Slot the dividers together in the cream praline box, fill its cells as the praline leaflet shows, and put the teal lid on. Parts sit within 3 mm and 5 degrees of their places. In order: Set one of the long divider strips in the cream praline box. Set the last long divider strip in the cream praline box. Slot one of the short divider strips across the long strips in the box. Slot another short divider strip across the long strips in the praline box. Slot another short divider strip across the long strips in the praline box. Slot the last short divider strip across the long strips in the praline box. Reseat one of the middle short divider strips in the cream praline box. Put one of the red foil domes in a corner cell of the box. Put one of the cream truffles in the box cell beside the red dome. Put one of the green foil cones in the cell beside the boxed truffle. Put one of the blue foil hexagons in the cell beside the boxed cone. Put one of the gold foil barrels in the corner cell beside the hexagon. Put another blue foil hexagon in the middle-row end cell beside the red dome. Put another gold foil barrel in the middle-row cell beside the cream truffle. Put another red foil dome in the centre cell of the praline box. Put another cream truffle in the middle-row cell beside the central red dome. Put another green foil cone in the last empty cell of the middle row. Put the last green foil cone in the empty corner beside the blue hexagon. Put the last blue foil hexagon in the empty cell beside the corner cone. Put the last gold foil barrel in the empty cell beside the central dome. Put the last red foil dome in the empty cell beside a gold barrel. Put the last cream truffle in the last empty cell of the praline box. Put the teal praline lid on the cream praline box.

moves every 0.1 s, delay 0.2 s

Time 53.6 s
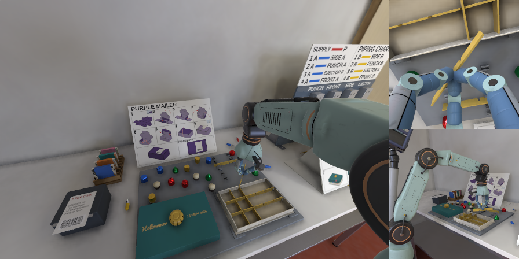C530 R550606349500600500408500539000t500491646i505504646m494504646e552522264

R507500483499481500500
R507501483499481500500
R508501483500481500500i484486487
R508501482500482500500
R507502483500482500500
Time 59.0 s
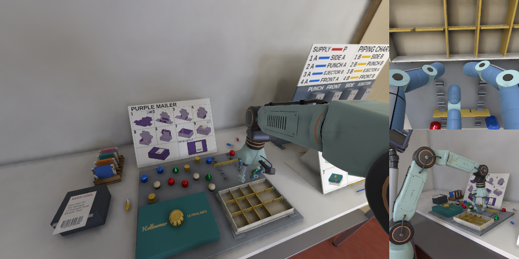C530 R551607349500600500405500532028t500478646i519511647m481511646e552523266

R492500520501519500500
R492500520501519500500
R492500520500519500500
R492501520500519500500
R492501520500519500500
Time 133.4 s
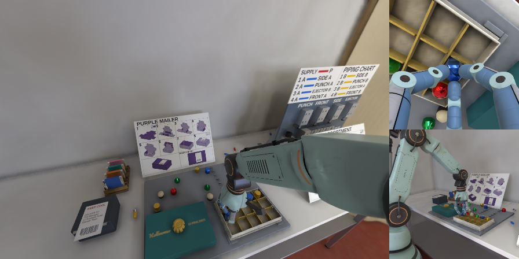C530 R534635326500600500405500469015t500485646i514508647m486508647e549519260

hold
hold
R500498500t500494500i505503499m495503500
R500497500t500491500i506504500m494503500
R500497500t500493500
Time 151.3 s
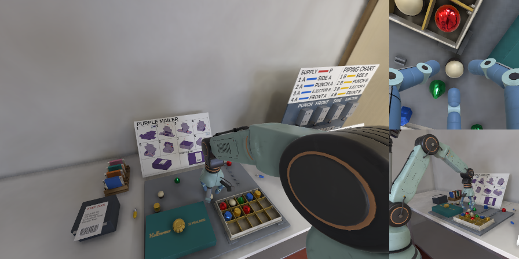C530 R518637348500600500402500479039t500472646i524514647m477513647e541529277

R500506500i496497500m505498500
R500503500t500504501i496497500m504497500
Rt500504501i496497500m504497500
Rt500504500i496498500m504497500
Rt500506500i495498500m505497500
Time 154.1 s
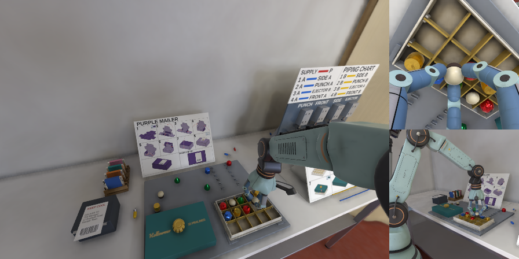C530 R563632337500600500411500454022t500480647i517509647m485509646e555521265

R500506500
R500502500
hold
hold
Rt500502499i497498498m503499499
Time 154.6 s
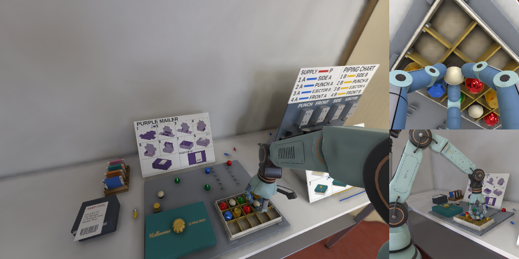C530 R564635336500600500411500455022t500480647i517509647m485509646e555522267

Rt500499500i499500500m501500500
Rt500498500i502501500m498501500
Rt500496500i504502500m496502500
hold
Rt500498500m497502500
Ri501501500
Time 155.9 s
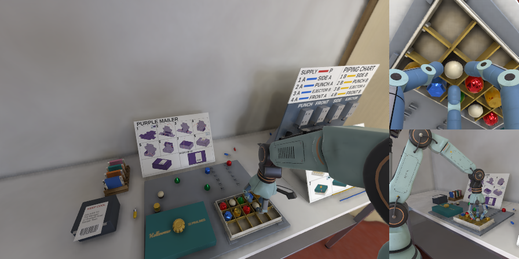C530 R563633337500600500411500454039t500472647i523514647m477513647e554521266

R455492523
R453497524i501500500
R453499525501500501500
R453500524
R454502523
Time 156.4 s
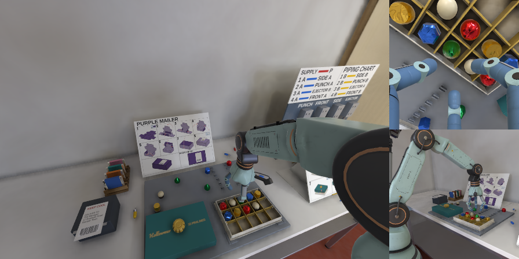C530 R541629348501600499411500454049t500467647i528517647m472516647e548525273

R457504522
R465506518
R474508513
R484508508
R490508505
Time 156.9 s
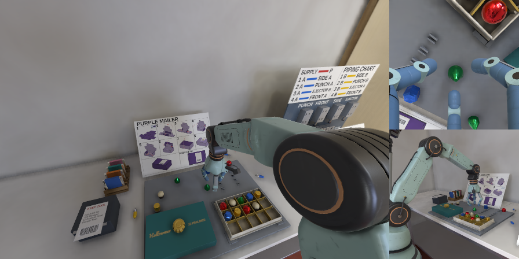C530 R520630359500600500411500455049t500467647i528516647m472516647e541533283

R496505502
hold
hold
hold
R500507501t500505500i496497500m505497500
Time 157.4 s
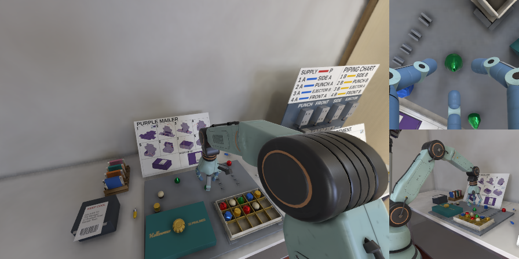C530 R516633361500600500411500455049t500467647i528516647m472516647e539535285

R501514501
R501517500t500505500i495497500
R500515500t500505500i495498500m505497500
R500512500t500505500i495498500m505497500
R500508500t500505500i495498500
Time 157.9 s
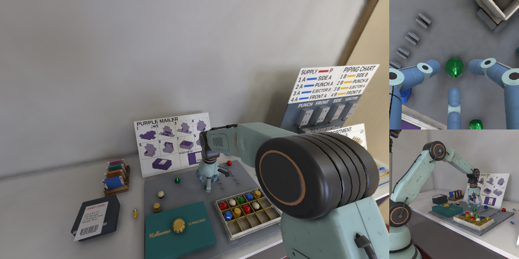C530 R516639361500600500411500455039t500472647i524514647m477514647e539537287

R500504500t500505500i495497500m505497500
Rt500505500i496497500m505497500
Rt500505500i495497500m505497500
Rt500502499i497498499m503498499
R500499500t500505497i493496496m507496496
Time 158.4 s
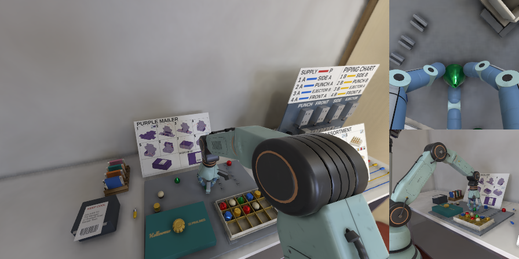C530 R516642361500600500411500455026t500479647i519511647m482511647e538537288

R500492500t500506497i492496496m508495496
R503483499m507496496
R512475495t500505498i493496497
R523472492
R534477488
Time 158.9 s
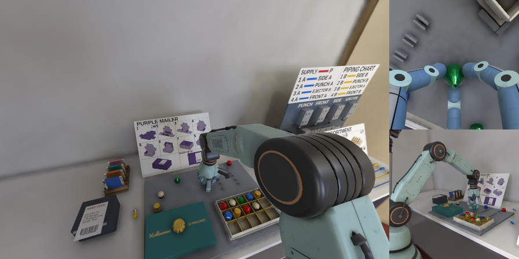C530 R517637361500600500411500455024t500480646i518510647m483510647e540534285

R542486485
R547493483
R548498482
R547500482
R547500482
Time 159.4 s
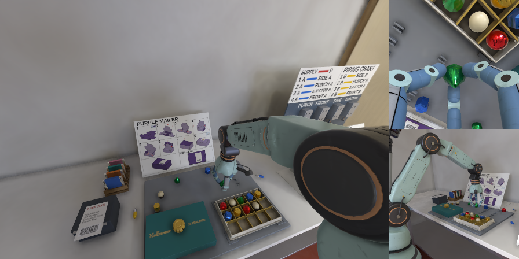C530 R538628353499600501411500455024t500480646i518510647m483510646e549526275

R548500483
R547501483
R545503483
R540505485
R530509489
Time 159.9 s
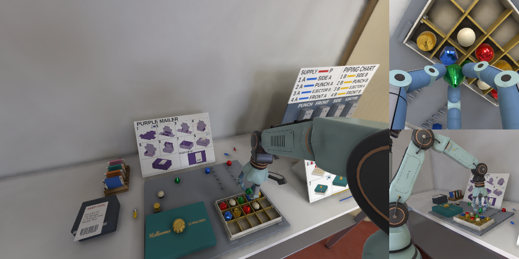C530 R563628344499600501411500455024t500480646i518510647m483510646e556522268

R517512494
R507513498
R502511499
R500507500
hold
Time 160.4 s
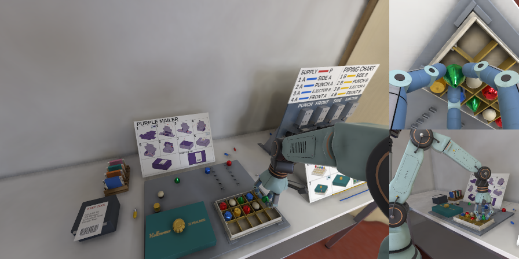C530 R575634339500600500411500455024t500480646i518510647m483510646e558523269

hold
hold
Rt500503499i496498499m503498499
Rt500499500i499500500m501500500
Rt500498500i502501500m498501500
Rt500496500i504502500m496502500
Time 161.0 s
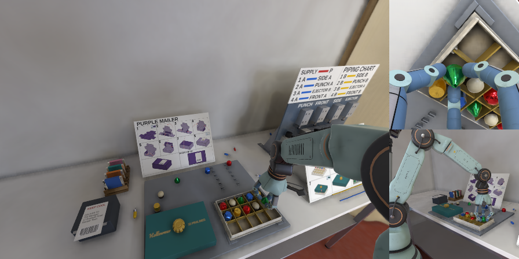C530 R575635339500600500411500455025t500479647i518511647m482510647e558523269

hold
hold
Rt500499500
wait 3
R499499499t500512500i489494500m510494500
R498499498t500503499i495497498m505498498
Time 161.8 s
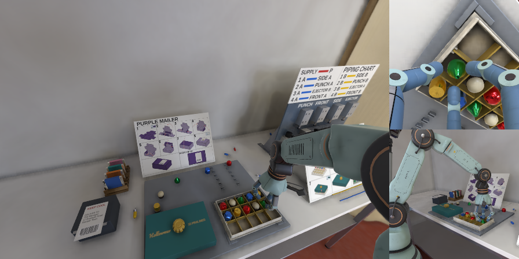C530 R575635340500600500411500455034t500475647i522513647m478512647e558523269

Rt500504500i496497500m504498500
R499501500t500505500i495497500m505497500
R500504500t500505499i495497499m504497499
R500507500t500504500i496498500m503498500
Rt500502499i496498498m503498498
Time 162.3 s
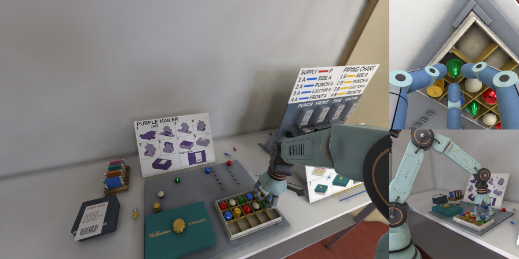C530 R574635339500600500411500455018t500483647i515508647m485508647e558523269

Rt500505498i494496497m506497497
Ri494496497m507497497
hold
hold
R501501500i496499498
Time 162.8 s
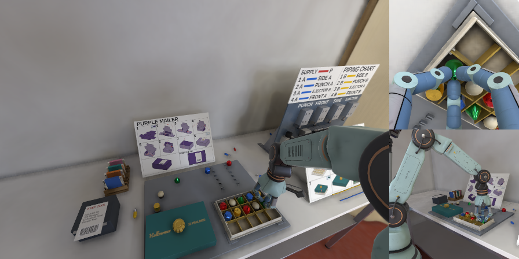C530 R574637339500600500411500455006t500489645i510505645m490505645e558523270

R502501499m504498498
hold
R502501499
Ri496499498
hold
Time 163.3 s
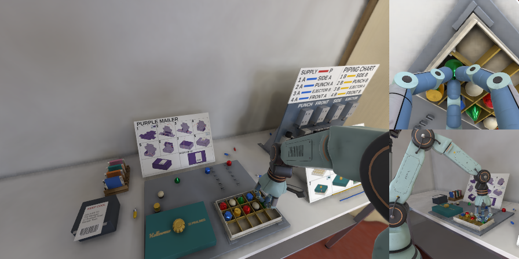C530 R575637339500600500411500455006t500489645i509505645m490505645e558523270

hold
R500499500t500501500i498499499m502499499
R500497500t500499500i500500501m501500500
R500497500t500498500i502501500m498501500
R500498500t500496500i504502500m496502500
Rt500496501i505503501m495503501
Rt500496501i505503501m495503501
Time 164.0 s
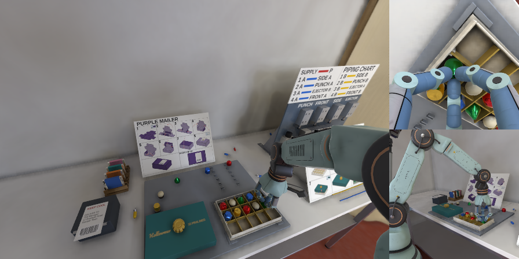C530 R575636339500600500411500455007t500488645i510505645m490505645e558523269

Rt500496501i504503501
Rt500497501i503502501m498502501
R499499501t500493501i506504501m494504501
R495493502t500485501i513508501m487508501
R487488504i512507500
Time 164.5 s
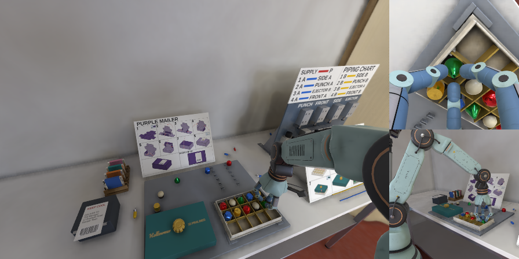C530 R575635339500600500411500455020t500482646i516509646m485509646e558523269

R472488509t500491500
R460492513
R452496516
R450499516
R450500516
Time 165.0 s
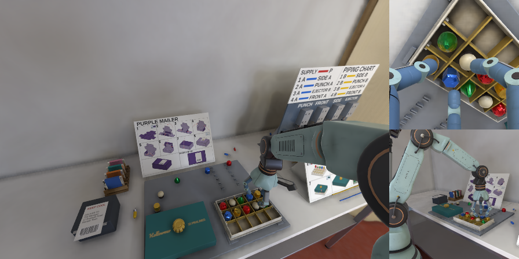C530 R561631343500600500411500455048t500468647i528516646m472516647e554523269

R450501516
R450501516
R450500517
R451500516
R450500516
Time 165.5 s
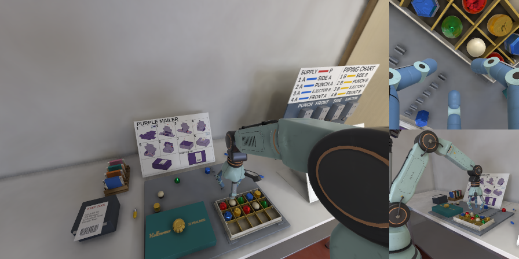C530 R534631352500600500411500455049t500467647i528516646m472516647e546528277

R450500516500500500500
R451500516
R451501517
R450501517
R451501516
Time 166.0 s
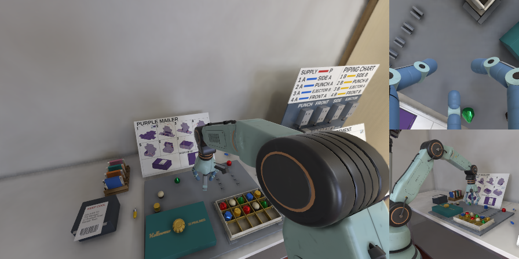C530 R507631361501600500411501455049t500467647i528516646m472516647e534537287

R454502515
R462503512
R471504509
R481504506
R488505504
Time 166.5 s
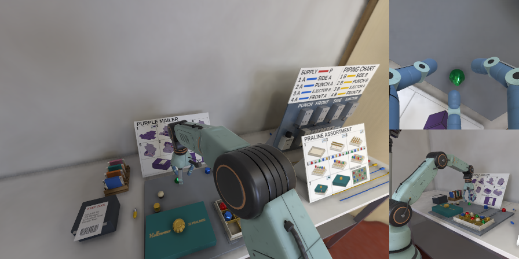C530 R483632369501600500411501455049t500467647i528516646m472516647e522550294

R494504502
hold
hold
hold
R501507502t500505500i496498500m505497500
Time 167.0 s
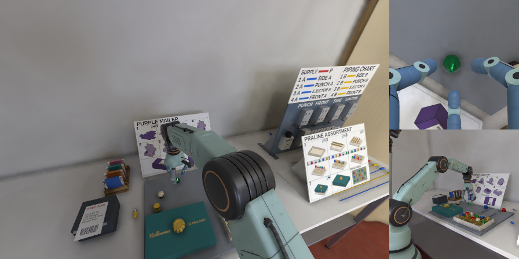C530 R478633370500600500411500455049t500467647i528516646m472516647e520553296

R501513504
R500516503t500505500i496498500
R500515501t500505500i496498500m505497500
R500512499t500505500i496498500m505497500
R500508499t500505500i496498500m505497500
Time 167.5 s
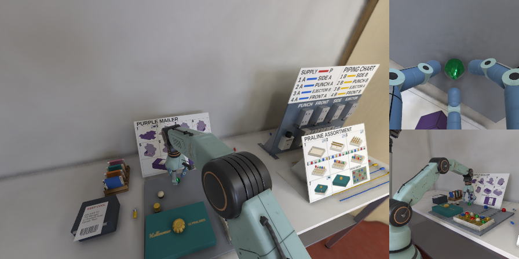C530 R479639371500600500411500455038t500473647i524514646m477513647e519556297

R500504500t500505500i496498500m505497500
Rt500505500i496498500m505497500
Rt500505500i496498500m505497500
Rt500500499i496497500m500500499
R500499500t500503499i498498499m504497498
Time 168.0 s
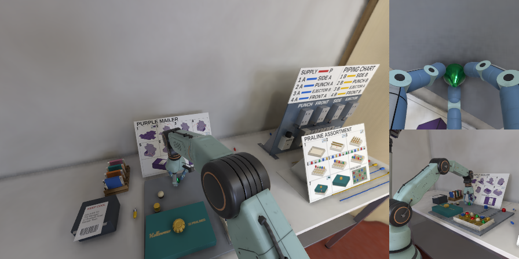C530 R479642371500600500411500455026t500480647i519511647m482510648e519556298

R500491499t500507497i494496497m508495496
R503481497t500506498i496498497m507496497
R511474490
R520472481i496498498
R529478473
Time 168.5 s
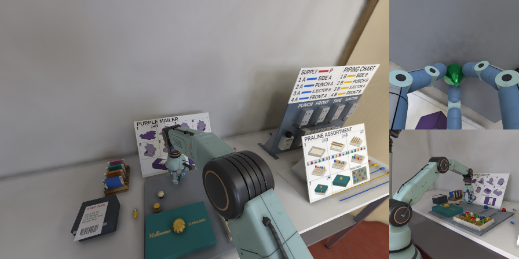C530 R481635369500600500411500455024t500480647i518510646m483510647e521551295

R536486467m506495497
R539494464t500505498i495498498
R540498463i494497498m507494497
R539500464t500506498
R539500464
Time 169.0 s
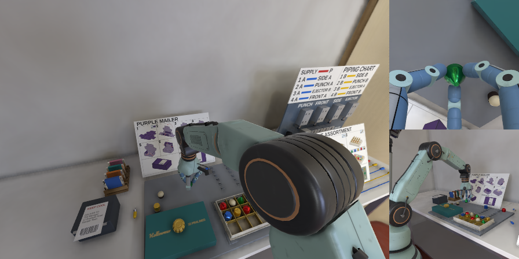C530 R499628352500600501411500455024t500481647i518511646m483510647e534531279

R539500464
R539499464m508495496
R539499464
R539500464
R537502465
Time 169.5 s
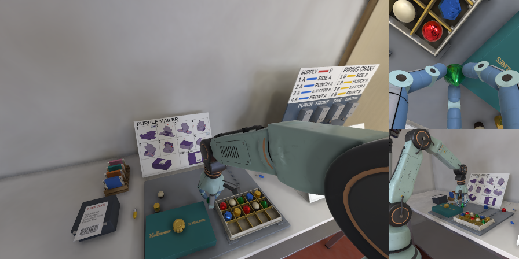C530 R520628332500600501411500455024t500481647i518510646m483510647e546520262

R535505467
R526509476
R517512485
R508513493
R502512498
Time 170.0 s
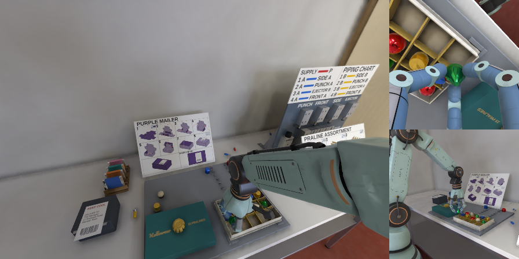C530 R536632318500600500411500455024t500481647i518510646m483510647e551516250

R500508500
hold
Ri494498498m507494497
hold
hold
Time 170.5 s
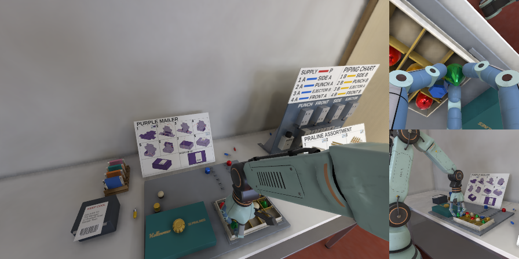C530 R537635317500600500411500455024t500481647i518510646m483510647e551516252

hold
R500500499
hold
hold
hold
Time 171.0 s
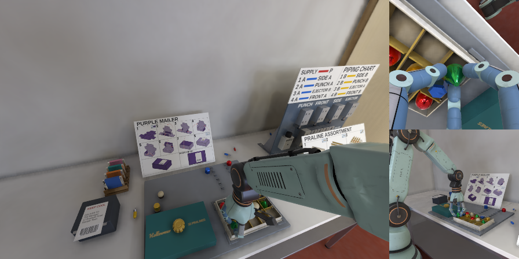C530 R537635317500600500411500455024t500481647i518511646m483510647e551516252

Rt500503499i497499499m504497498
Rt500501500i499500500m501500500
Rt500498500i502501500m498501500
Rt500496500i504502500m496502500
Rt500495500i504502500
Rt500496500i502501500m496502500
Ri501500500
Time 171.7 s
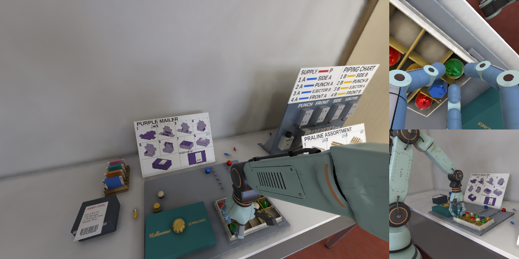C530 R537635317500600500411500455031t500477647i521513646m480512647e551516252

Rm499501499
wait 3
R500499501t500512499i490494500m510494500
hold
Rt500506500i494496500
R500501500t500503500i496497500
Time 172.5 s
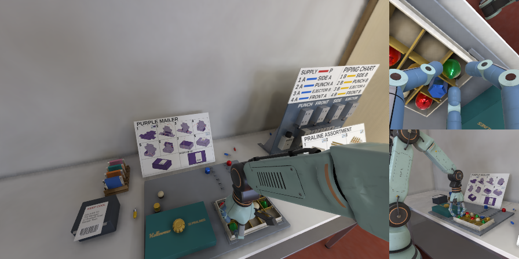C530 R537635317500600500411500455025t500480647i518511647m481511647e551516252

R500504500t500503499i496497498m504498498
R500507500t500501500i499500500m501500500
Rt500503499i496498498m504497498
Rt500504498i494497497m506496497
hold
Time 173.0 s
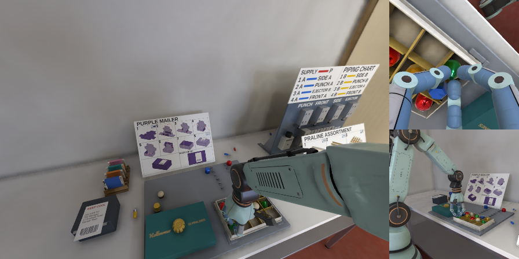C530 R537637317500600500411500455010t500487646i511506646m489507646e551516253

hold
R499501499
R499501497
R499501497
R500501497
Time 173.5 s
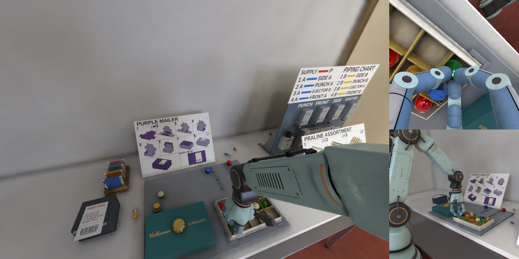C530 R537637317500600500411500455005t500488645i507504644m490506645e551516253

hold
hold
hold
R500499500t500502500i499500500m503498499
R500497500t500499500i499500500m500499500
R500497500t500498500i502501500m498501500
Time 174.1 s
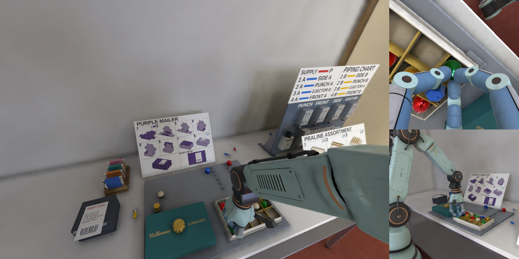C530 R537636316500600500411500455005t500488646i507504644m490506645e551516252

Rt500495500i504502500m495503500
Ri506503501m495503500
Rt500496501i507504502m495503501
Ri506503502
Rt500498501i505503502
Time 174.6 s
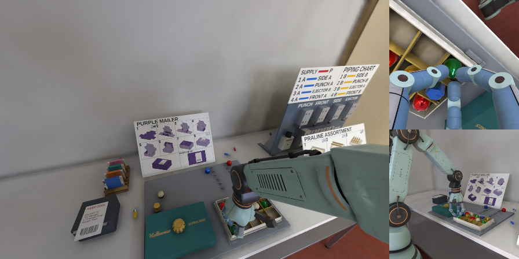C530 R537636316500600500411500455015t500483646i511507644m486508645e551516252

R499499501t500493500i508504501m494504501
R498494506t500487500i513507501m489507501
R497490513500498501500
R493489526500496501500m493504500
R490491538500494500500i503502500
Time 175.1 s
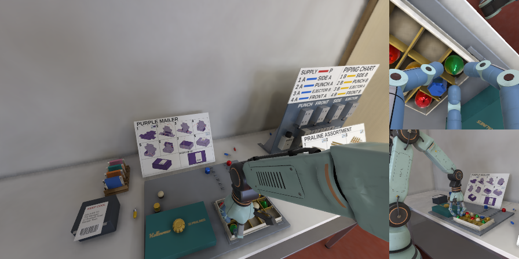C530 R536633318500600500411500454040t500471647i524514647m476514647e551516252

R488495545500493500500
R487498547500492500500
R487499549500492500500
R487500549501492500500
R487501548501492500500
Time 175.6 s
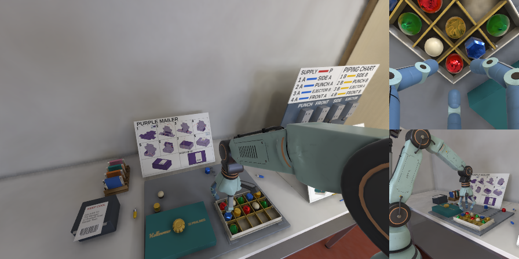C530 R530630342500600499418500442046t500469646i527515647m473516647e547523270

R487501549501492500500
R487500549501492500500
R487500548501492500500
R488501545501493501500
R489502543501494501500
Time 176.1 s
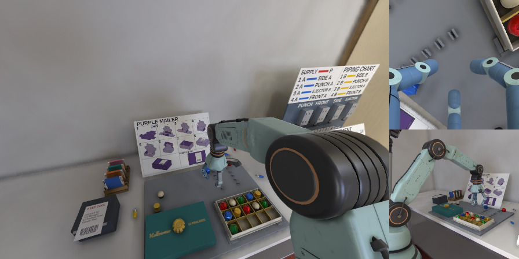C530 R523630368500600499428500431046t500469646i527515647m473516647e541538289

R492503534501495500500
R493504525501497500500
R495504517
R497505511501499500500
R499503505
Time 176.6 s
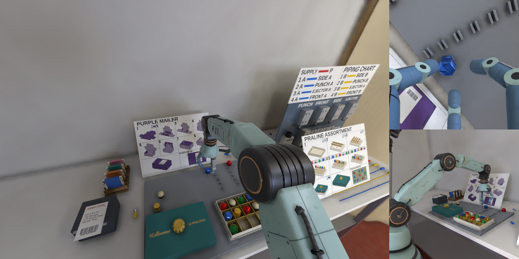C530 R518632385500600500433500425046t500469646i527515647m473516647e537553302

R500501502
hold
hold
R500505500500499500500t500505500i496498500m504497500
R501510500500497500500
R501512500t500505500i496498500m504497500
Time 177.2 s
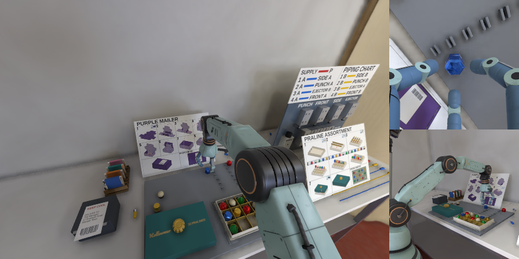C530 R518633386500600500434500425046t500469646i527515647m473516647e537555303

R500511500t500505500i496498500m505498500
R500508500t500505500i496498500m504498500
R500506500t500505500i496497500m504498500
Rt500505500i496497500m504497500
Rt500505500i496497500m504497500
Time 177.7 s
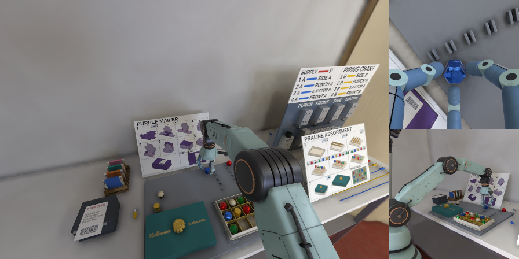C530 R518639386500600500436500423031t500478646i521512647m480512647e537556304

Rt500505500i496498500m504497500
Rt500499500i499500500m505497500
R500499500t500503499i496498498m504498498
R500492499t500506497i492495496m507496496
R501484497500501500500t500505498i494497497m504498497
